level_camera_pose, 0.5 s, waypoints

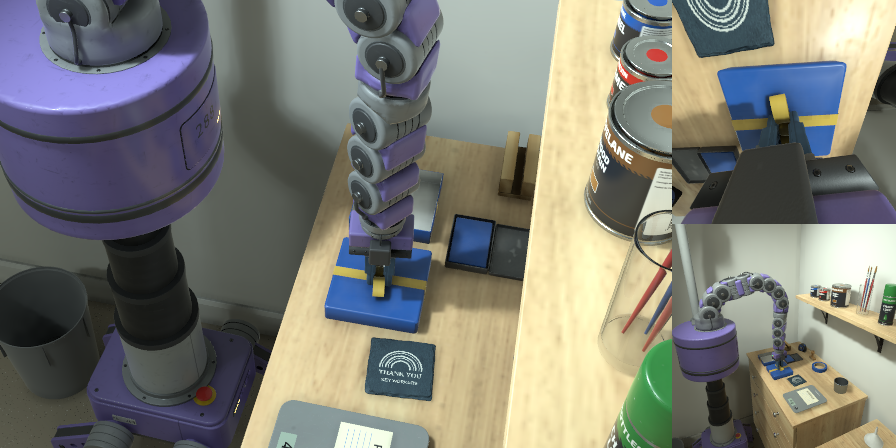R 68 1169 907, 1 100 -1, -100 1 9, 17. Camera 1212, 0 76 66, 100 0 0
R517792477501600499400501509017

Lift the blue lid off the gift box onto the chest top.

R517792477500600499400500509029
